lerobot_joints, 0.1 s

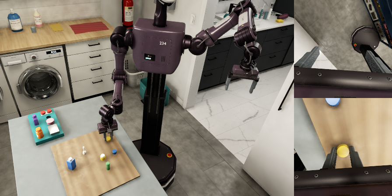R joints -8 3 -11 99 44 -92 116, 393 -222 32, 0 0 -100, 52 -85 0, 29. L joints 22 135 -16 120 -77 41 109, 308 452 451, 0 0 -100, 0 -100 0, 110. Torso joints 912. Base. Camera 1331 112 1085, -79 -10 -60, -16 99 5
{"right_j1.pos": -7.8, "right_j2.pos": 2.9, "right_j3.pos": -10.7, "right_j4.pos": 99.4, "right_j5.pos": 43.6, "right_j6.pos": -91.7, "right_j7.pos": 115.9, "right_grip.pos": 26, "left_j1.pos": 22.4, "left_j2.pos": 135.0, "left_j3.pos": -16.3, "left_j4.pos": 120.0, "left_j5.pos": -77.1, "left_j6.pos": 41.1, "left_j7.pos": 109.2, "left_grip.pos": 100, "t1.pos": 912.1, "forward.pos": 0.0, "left.pos": 0.0, "turn_left.pos": 0.0}

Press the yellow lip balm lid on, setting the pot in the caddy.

{"right_j1.pos": -1.3, "right_j2.pos": 3.9, "right_j3.pos": -11.8, "right_j4.pos": 95.5, "right_j5.pos": 43.3, "right_j6.pos": -95.0, "right_j7.pos": 117.3, "right_grip.pos": 0, "left_j1.pos": 22.1, "left_j2.pos": 134.9, "left_j3.pos": -16.1, "left_j4.pos": 119.9, "left_j5.pos": -77.0, "left_j6.pos": 41.1, "left_j7.pos": 109.2, "left_grip.pos": 100, "t1.pos": 912.1, "forward.pos": 0.0, "left.pos": 0.1, "turn_left.pos": 0.0}
